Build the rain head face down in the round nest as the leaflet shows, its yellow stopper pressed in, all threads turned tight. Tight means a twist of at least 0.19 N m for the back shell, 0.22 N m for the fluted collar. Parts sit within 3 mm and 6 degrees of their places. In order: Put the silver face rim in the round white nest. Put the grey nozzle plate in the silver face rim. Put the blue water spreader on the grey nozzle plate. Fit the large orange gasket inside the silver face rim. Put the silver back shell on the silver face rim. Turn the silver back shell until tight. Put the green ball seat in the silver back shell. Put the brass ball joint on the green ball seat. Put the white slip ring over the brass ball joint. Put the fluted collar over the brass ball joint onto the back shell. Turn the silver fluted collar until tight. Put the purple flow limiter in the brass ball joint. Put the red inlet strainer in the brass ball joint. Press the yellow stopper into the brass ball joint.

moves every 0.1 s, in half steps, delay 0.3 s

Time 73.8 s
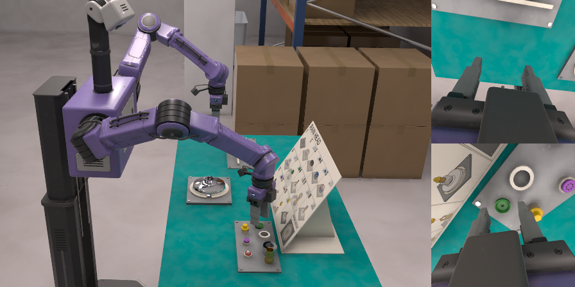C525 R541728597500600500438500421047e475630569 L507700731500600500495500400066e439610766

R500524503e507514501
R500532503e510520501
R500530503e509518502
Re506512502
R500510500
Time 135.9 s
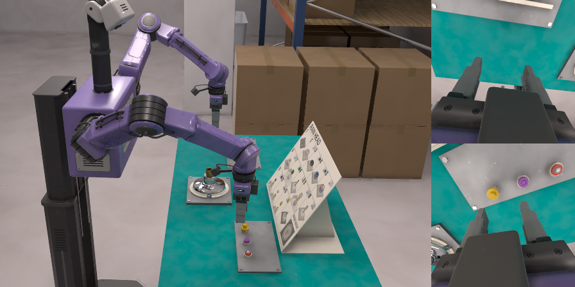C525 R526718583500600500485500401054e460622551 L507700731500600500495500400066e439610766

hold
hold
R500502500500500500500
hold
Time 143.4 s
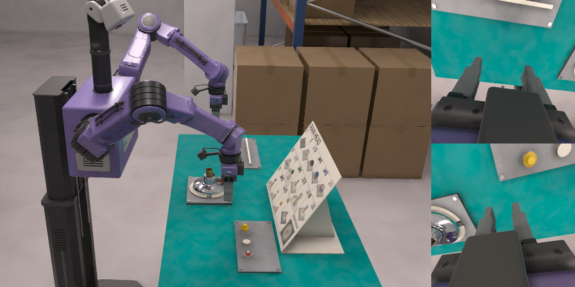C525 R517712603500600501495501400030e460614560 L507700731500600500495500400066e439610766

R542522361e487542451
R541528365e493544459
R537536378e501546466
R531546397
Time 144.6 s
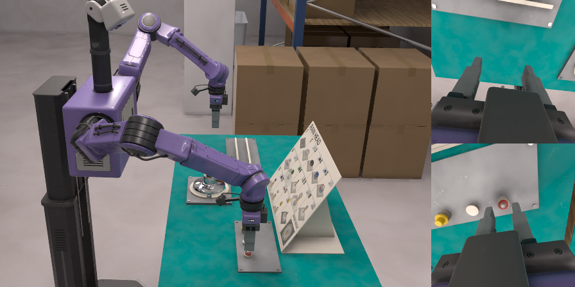C525 R530725558500600500495500400030e457630542 L507700731500600500495500400066e439609766

R497528500
R497536500
R498532499
R500522500
hold
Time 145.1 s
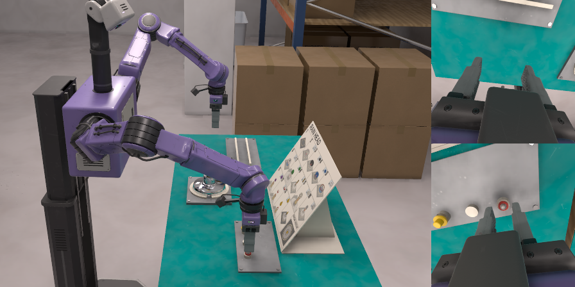C525 R530727558500600500495500400030e458631542 L507700731500600500495500400066e439609766

hold
hold
hold
R500500500500500500478
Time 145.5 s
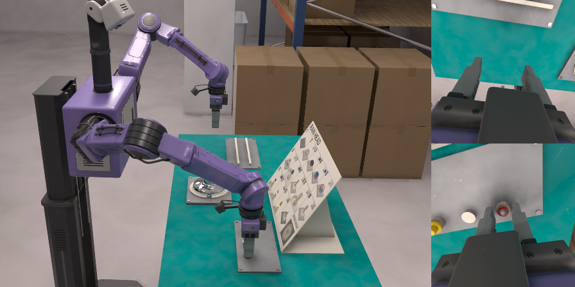C525 R529731558500600500495500400030e459633543 L507700731500600500495500400066e439609766

hold
hold
hold
R500492500
R499478502500500500497
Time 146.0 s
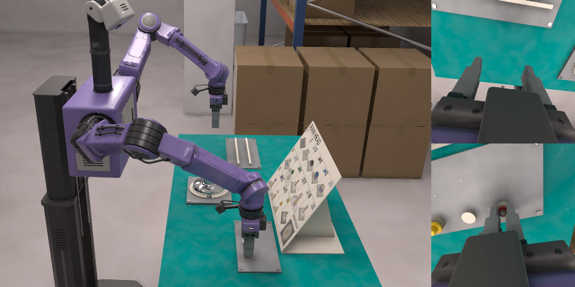C525 R529731558500600500495500400011e459633543 L507700731500600500495500400066e439609766

R495452512e483480495
R488424532e476464500
R480412562e475452507
R471416594e482444521
R463434619e491444532
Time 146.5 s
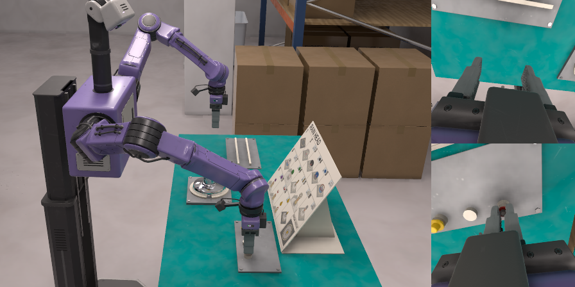C525 R529728559500600500495500400010e458631543 L507700731500600500495500400066e439609766

R458454633e503448542
R454470641e511452552
R454480643e517456560
R453486645e521460567
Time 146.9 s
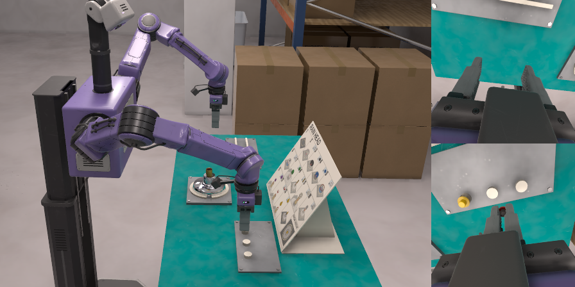C525 R526715571501600500495500400010e455623545 L507700731500600500495500400066e439609766

R453488645e523464571
R452488646e524468576
R452488646e524470582
R452490646e521474588
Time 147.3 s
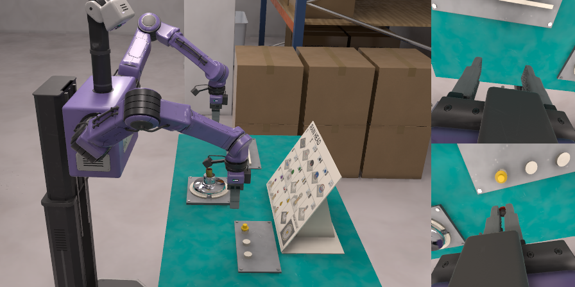C525 R519711594500600499495499400010e457616554 L507700731500600500495500400066e439609766

R453490648e520478592
R453490648e519482597
R453490648e517486600
R456494642e514492600
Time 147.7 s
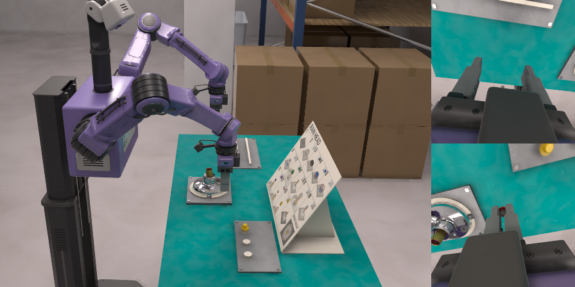C525 R512709617500600499495499400010e461610567 L507700731500600500495500400066e440609766

R458500633e512498596
R463506609
R474514578
R485516548
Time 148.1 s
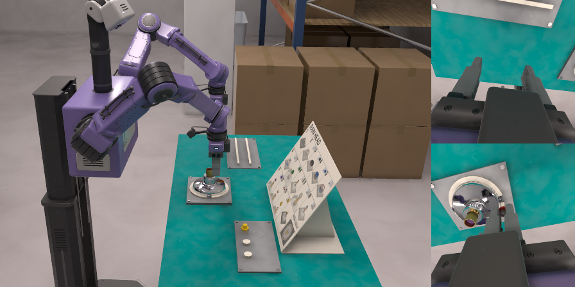C525 R505708640500600499495499400010e464608583 L507700731500600500495500400066e439609766

hold
hold
hold
hold
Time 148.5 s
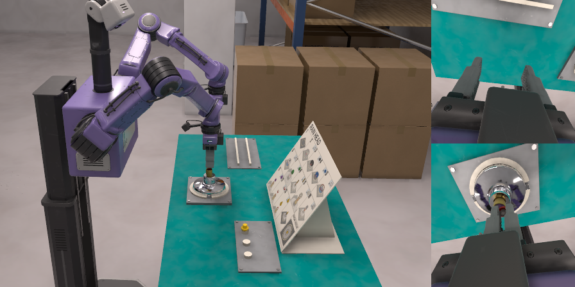C525 R501709655500600499495499400010e466608594 L507700732500600500495500400066e440609766

R500504500
R500508500
R500512500
R500512500
R500512500
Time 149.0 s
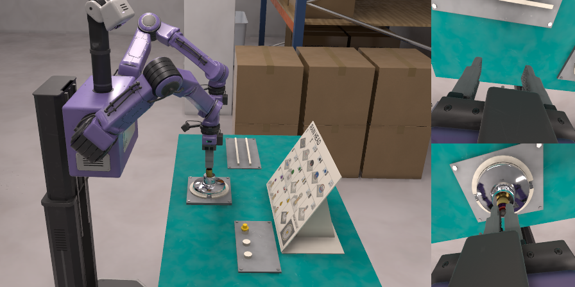C525 R501710656500600500495500400010e466609595 L507700731500600500495500400066e439609766

R500510500
hold
R500504500
hold
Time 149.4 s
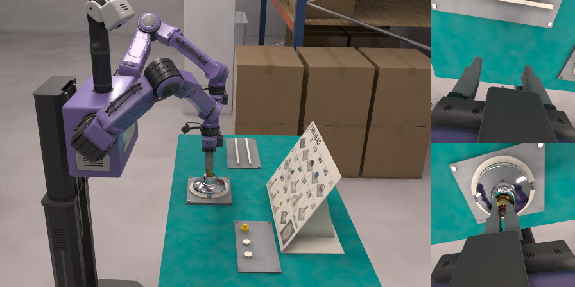C525 R501712656500600500495500400010e467609596 L507700731500600500495500400066e439609766

hold
hold
hold
hold
